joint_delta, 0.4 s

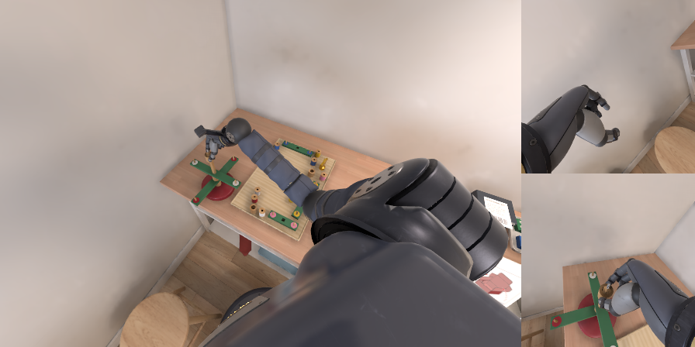R joints 19 19 -8 97 23 -69 36, 608 -220 218, 12 40 -91, 96 -29 0, 12, tips 15 28 124, 15 65 126, 6 45 63, -10 43 56, -22 42 51. L joints 61 110 -110 135 -21 -27 102, 341 405 256, 26 0 -97, -97 0 -26, 26, tips 15 -18 124, 15 -75 126, 7 -44 74, -10 -40 66, -22 -39 60. Torso joints 879. Base. Head -40 54. Camera 106 -47 781, 45 -38 -81, -64 -77 0

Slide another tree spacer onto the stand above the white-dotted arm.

R467484492415491613470488t501515496i502486496m500499501r500500500l500500500 Lt500500500i500500500m500500499r500500500l500500500 B500500500 E501500
